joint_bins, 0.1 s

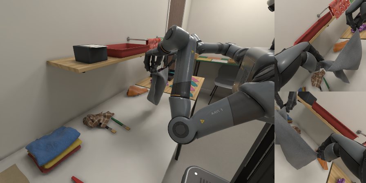R joints 41 89 -31 141 62 -57 56, 521 -155 1108, 18 14 -97, 93 31 22, 0, tips 15 41 123, 24 52 125, 6 47 122, -13 47 121. L joints 40 25 -16 133 33 -103 28, 531 82 1140, 22 -11 -97, -88 41 -24, 0, tips 14 -36 123, 24 -51 125, 6 -51 125, -13 -47 121. Torso joints 646. Base. Camera 260 689 1317, 46 -77 -43, -85 -52 2

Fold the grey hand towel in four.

133 127 127 126 130 122 124 0 128 128 128 128 128 128 128 128 128 128 128 128 129 128 125 127 124 126 132 0 128 128 128 128 128 128 128 128 128 128 128 128 128 128 128 128
